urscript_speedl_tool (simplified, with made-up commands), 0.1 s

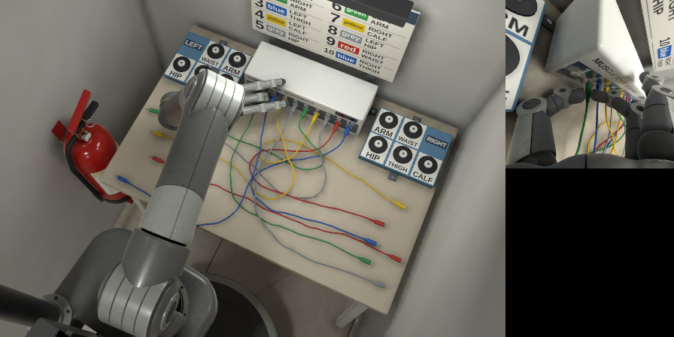R -20 1421 767, 78 49 39, 60 -75 -26, 7, tips 0 -19 158, 30 95 177, 0 12 161, -30 94 176. Base. Camera 1470, -3 93 36, 100 3 0

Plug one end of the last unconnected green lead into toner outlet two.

speedl(in_tool([-0.023, -0.003, 0.016, -0.07, 0.05, 0.01]), a=5)
rq_move(226)
set_thumb([0.000, 0.000, 0.000])
set_index([0.000, 0.157, -0.079])
set_middle([0.000, 0.032, 0.001])
set_ring([0.000, 0.144, -0.075])
set_base([0.000, 0.000, 0.00])
